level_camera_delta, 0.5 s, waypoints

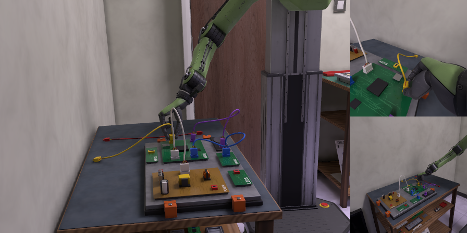R -35 429 1283, 3 92 -38, -98 -5 -19, 5, tips 14 33 124, 17 61 125, 7 45 63, -10 43 56. Base. Camera 1271, -1 27 96, 100 5 0

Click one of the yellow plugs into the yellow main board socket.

R498505503500498500495t500520493i502480492m500500500r500500500 B500500500
